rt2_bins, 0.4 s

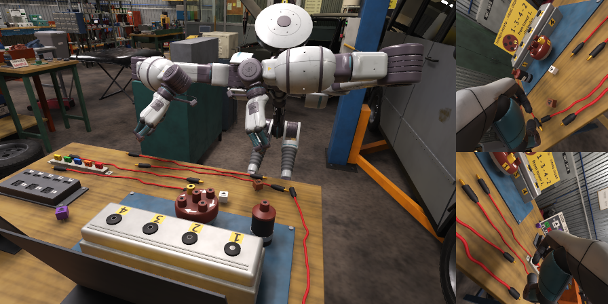R 667 -425 110, -1 -52 -85, 100 0 -1, 12, tips 24 35 133, 26 80 134, 8 54 92. L 657 41 137, -13 43 -89, -99 -8 11, 7, tips 25 -37 131, 27 -76 133, 9 -54 90. Base. Camera 1450 140 536, -85 -25 -47, -29 96 2

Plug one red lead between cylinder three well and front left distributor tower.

0 116 79 92 106 126 129 225 128 124 130 127 134 130 128 128 131 124 102 93 170 115 128 226 128 131 130 127 124 129 128 128 130 128 128 128
